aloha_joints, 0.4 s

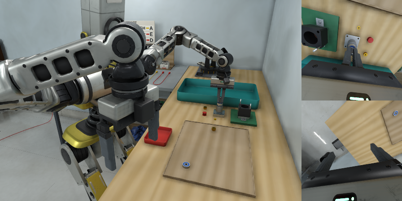R joints 125 44 -101 83 -67 107 -141, 462 -257 1099, 0 0 -100, 0 100 0, 110. L joints 14 111 -32 105 107 -70 115, 315 507 889, 0 0 -100, -93 -36 0, 7. Torso joints 338. Base. Camera 732 -503 1369, -60 68 -42, 75 66 -3
[0.246, 1.944, -0.550, 1.834, 1.861, -1.215, 2.002, 0.06, 2.174, 0.774, -1.757, 1.443, -1.172, 1.862, -2.454, 1.00, 0.338, 0.000, 0.000, 0.000]

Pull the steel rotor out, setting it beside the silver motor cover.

[0.240, 1.935, -0.555, 1.832, 1.851, -1.206, 2.005, 0.00, 2.174, 0.775, -1.757, 1.444, -1.172, 1.861, -2.454, 1.00, 0.339, 0.000, 0.000, 0.000]
